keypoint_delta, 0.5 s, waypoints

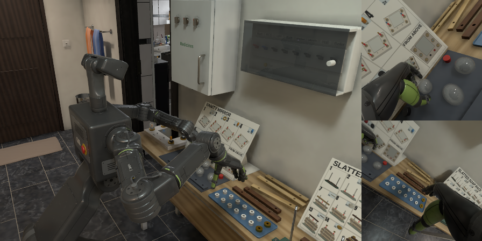R 166 624 923, -1 100 0, 84 1 55, 96, tips 15 -12 123, 21 106 124, 4 106 125, -13 107 122, -28 104 102. L 131 792 1345, 0 100 0, -98 0 -21, 33, tips 15 -14 124, 15 -80 125, 7 -43 75, -10 -40 66, -21 -39 59. Base. Camera 831, 0 38 92, 100 0 0

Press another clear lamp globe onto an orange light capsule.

R498500500503500499502498501t500500500 L500505500507500503494500500t500495500i500505500m500500500r500500499l500500500 B500500500
